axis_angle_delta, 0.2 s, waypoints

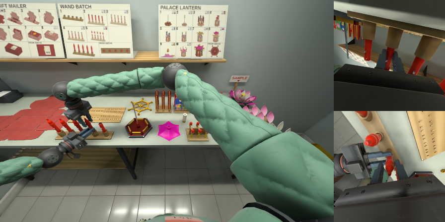R 643 383 131, 0 0 -100, 91 -42 0, 33. L 639 386 74, 84 -53 -10, 53 85 0, 18. Base. Camera 144 -4 611, 74 -11 -66, -15 -99 1

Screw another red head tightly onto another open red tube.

right position: 0.0 0.0 -0.1; rotation: -0.01 0.00 1.00 7.3; gripper: 3.1
left position: 0.0 0.0 0.0; rotation: 0.60 0.79 0.11 0.1; gripper: 0.0
base: 0.0 0.0 0.0
